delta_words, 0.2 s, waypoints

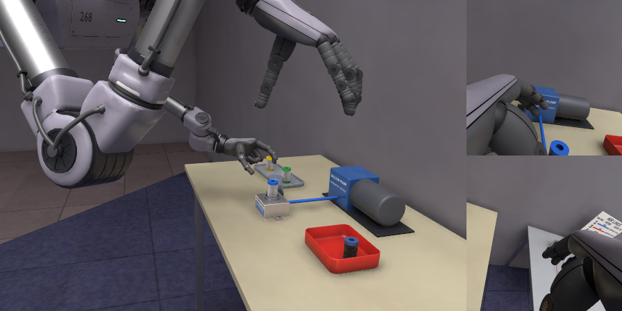R 97 75 516, 0 100 0, 97 0 -26, 96, tips 15 -12 123, 26 105 124, 5 106 125, -16 106 122, -40 102 103. L 93 359 1129, 56 56 -61, -82 31 -48, 74, tips 15 -3 124, 25 -91 125, 5 -91 125, -11 -40 66, -27 -37 60. Base. Camera 1354, 0 28 96, 100 -1 0

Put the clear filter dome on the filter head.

R right 0 tipaway 0 L right 5 up 3 away 11 tipaway 9 cw 13 tipleft 3 open 1t500500500i500500500m500500500r500499499l500500500 B500500500
